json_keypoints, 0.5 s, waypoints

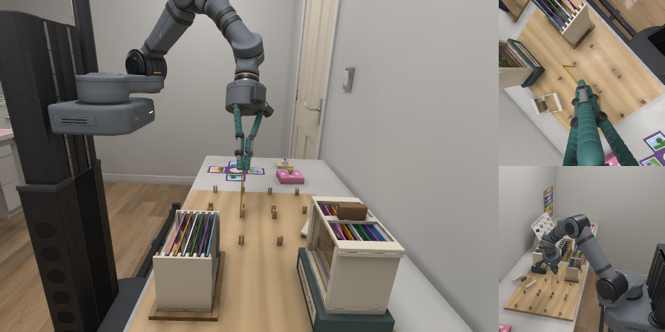R 477 -210 182, -2 -42 -91, -100 5 0, 6. Base. Camera 472 -834 398, 3 94 -33, 100 -2 4
{"arm": {"points": [479.4, -160.0, 291.2, 490.1, -210.7, 182.2, 464.3, -209.4, 182.1]}, "base": [0.0, 0.0, 0.000]}

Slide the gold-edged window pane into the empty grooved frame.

{"arm": {"points": [454.5, -201.6, 368.2, 462.6, -252.0, 259.1, 442.4, -251.0, 259.0]}, "base": [0.0, 0.1, 0.000]}
